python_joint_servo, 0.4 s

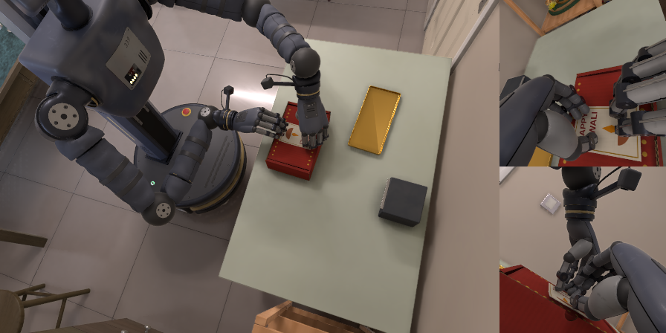R joints 43 22 -88 111 -54 -83 91, 524 17 98, 87 8 -49, 49 4 87, 12, tips 15 33 125, 21 60 126, 4 61 126, -12 61 121, -27 64 109. L joints 59 20 -52 81 67 -71 -13, 596 14 84, -4 -4 -100, -50 87 -2, 28, tips 15 -25 124, 21 -68 125, 4 -68 125, -12 -68 121, -27 -71 109. Torso joints 534. Base. Camera 737 -380 989, -27 26 -93, 92 36 -16
right.servo_j([0.747, 0.375, -1.545, 1.932, -0.942, -1.454, 1.581])
right.gripper.move(0.012)
right.move_thumb(0.015, 0.033, 0.125)
right.move_index(0.021, 0.060, 0.126)
right.move_middle(0.004, 0.061, 0.126)
right.move_ring(-0.012, 0.061, 0.121)
right.move_little(-0.027, 0.064, 0.109)
left.servo_j([1.023, 0.348, -0.915, 1.415, 1.177, -1.245, -0.233])
left.gripper.move(0.028)
left.move_thumb(0.015, -0.025, 0.124)
left.move_index(0.021, -0.068, 0.125)
left.move_middle(0.004, -0.068, 0.125)
left.move_ring(-0.012, -0.068, 0.121)
left.move_little(-0.027, -0.071, 0.109)
torso.move(0.534)
base.move(0.000, 0.000, 0.000)

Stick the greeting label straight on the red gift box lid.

right.servo_j([0.752, 0.434, -1.521, 2.043, -0.919, -1.469, 1.527])
right.gripper.move(0.033)
right.move_thumb(0.015, 0.020, 0.125)
right.move_index(0.021, 0.073, 0.126)
right.move_middle(0.004, 0.074, 0.126)
right.move_ring(-0.012, 0.072, 0.121)
right.move_little(-0.027, 0.076, 0.109)
left.servo_j([1.033, 0.354, -0.914, 1.442, 1.183, -1.281, -0.204])
left.gripper.move(0.032)
left.move_thumb(0.015, -0.026, 0.124)
left.move_index(0.021, -0.069, 0.125)
left.move_middle(0.004, -0.074, 0.128)
